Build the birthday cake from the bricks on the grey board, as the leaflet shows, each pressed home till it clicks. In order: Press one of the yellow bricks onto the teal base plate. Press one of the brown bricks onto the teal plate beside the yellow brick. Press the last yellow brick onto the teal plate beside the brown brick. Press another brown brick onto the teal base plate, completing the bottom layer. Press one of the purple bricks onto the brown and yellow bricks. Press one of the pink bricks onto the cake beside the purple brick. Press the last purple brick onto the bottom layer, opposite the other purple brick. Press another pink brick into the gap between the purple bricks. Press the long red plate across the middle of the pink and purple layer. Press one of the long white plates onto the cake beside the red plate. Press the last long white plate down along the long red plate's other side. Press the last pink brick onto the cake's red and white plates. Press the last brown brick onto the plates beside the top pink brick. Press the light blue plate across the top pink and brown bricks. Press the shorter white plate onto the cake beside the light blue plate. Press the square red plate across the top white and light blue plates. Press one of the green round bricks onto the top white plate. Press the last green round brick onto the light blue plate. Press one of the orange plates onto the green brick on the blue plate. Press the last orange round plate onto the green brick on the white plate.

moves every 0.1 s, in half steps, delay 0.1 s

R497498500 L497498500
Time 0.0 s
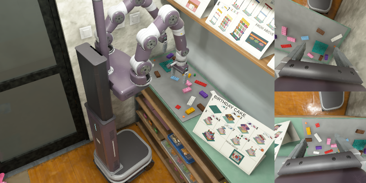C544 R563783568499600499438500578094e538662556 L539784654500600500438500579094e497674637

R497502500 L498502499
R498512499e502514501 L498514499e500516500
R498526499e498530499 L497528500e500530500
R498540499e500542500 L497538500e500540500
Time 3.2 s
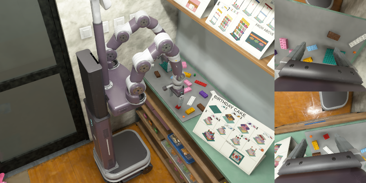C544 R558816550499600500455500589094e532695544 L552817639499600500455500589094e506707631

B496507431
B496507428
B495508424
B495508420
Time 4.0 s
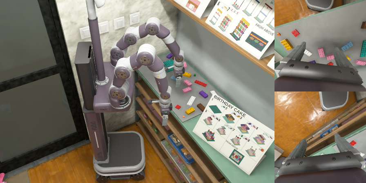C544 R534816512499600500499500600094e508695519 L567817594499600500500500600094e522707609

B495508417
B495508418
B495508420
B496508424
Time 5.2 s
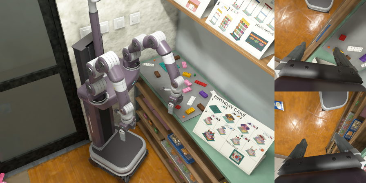C544 R479816486499600501557500582094e462695507 L555817534500600501557500582094e526707571

B498502476
B499502484
B500501492
hold
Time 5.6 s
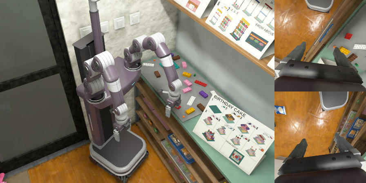C544 R473816486499600501562500578094e456695507 L551817529500600501563500578094e525707566

hold
hold
hold
E503500
E518498
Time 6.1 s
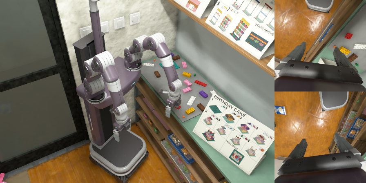C544 R473816486499600501562500578094e456695507 L551817528500600500563500578094e525707566

E546495
E579492
E610489
E632486
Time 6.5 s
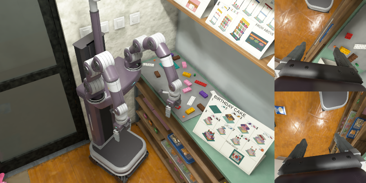C544 R473816485499600501562500578094e456695507 L551817528499600500563500578094e525707566

E643485
E641485
E626487
E599490
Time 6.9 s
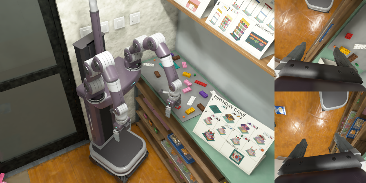C544 R473816486499600501562500578094e456695507 L551817528499600500563500578094e525707566

E564493
hold
hold
hold
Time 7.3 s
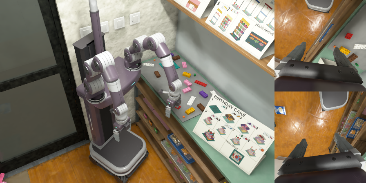C544 R473816486499600501562500578094e456695507 L551817528499600500563500578094e525707566

hold
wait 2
L520512515500504500468
L544524531500510500500
L567530547500516500500
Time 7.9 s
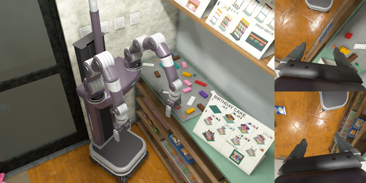C544 R473816485499600501562500578094e456695507 L553818529500600501564500577079e526708566

L584530558498520499500
L591528563499520497500
L592528561501520498500
L583528556501520498500
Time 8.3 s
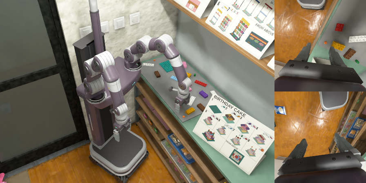C544 R473816486499600501562500578094e456695507 L570825540499600500573501568062e538713571

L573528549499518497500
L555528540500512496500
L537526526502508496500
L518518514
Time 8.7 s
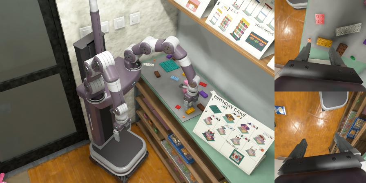C544 R473816486499600501562500578094e456695507 L585832551499600499581501558062e548721576

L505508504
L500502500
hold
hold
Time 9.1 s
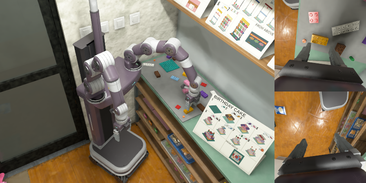C544 R473816486499600501562500578094e456695507 L588835552500600500582500557062e550724576

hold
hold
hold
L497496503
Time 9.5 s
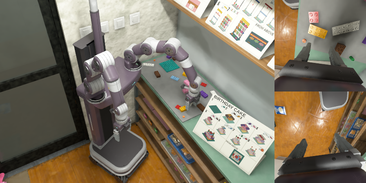C544 R473816486499600501562500578094e456695507 L588835552500600500582500557062e550724576

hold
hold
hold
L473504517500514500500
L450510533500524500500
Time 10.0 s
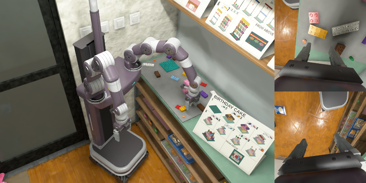C544 R473816486499600501562500578094e456695507 L587835553500600500583500556062e549722577

L450510533500522500500
L464510524499516502500
L482510512
L494508504
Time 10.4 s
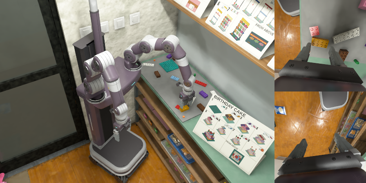C544 R473816486499600501562500578094e456695507 L579837558500600500590500544062e548720578

L497502501500500500500
L497500501
L497498501
hold
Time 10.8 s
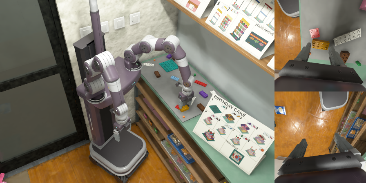C544 R473816486499600501562500578094e456695507 L578838559500600500590500543062e548720578

hold
L500508500
L501516498
L500516500
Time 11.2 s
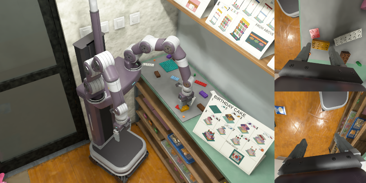C544 R473816486499600501562500578094e456695507 L578840559500600500590500543062e549722578

L500510500
L499506502
L497504501500500500496
L497504501
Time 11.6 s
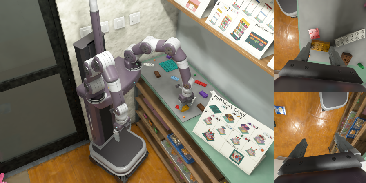C544 R473816486499600501562500578094e456695507 L578842559500600500590500543061e549723577

hold
L499500502
L499500502500500500487
hold
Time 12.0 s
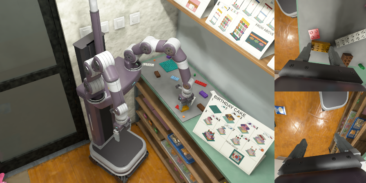C544 R473816486499600501562500578094e456695507 L578843559499600500590501543057e549724577

hold
hold
L498482499501500498490
L498466506
L494464530500500500500
